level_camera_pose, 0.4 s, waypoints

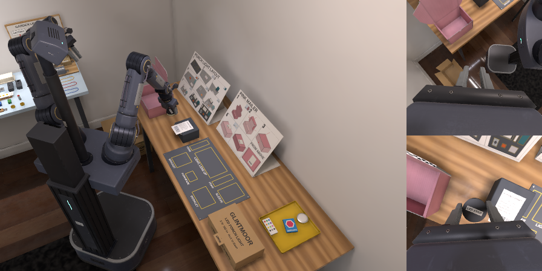R -174 1346 1456, 16 96 23, 83 0 -56, 56. L -712 1092 1618, 50 85 -16, -31 0 -95, 26. Base. Camera 1485, 1 73 68, 100 -1 0
R456837614516596523583500444056 L322773654550585484469500405026 B500500500

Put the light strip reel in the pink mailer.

R456836613516596523583500444046 L322773654550585484469501405026 B503521524
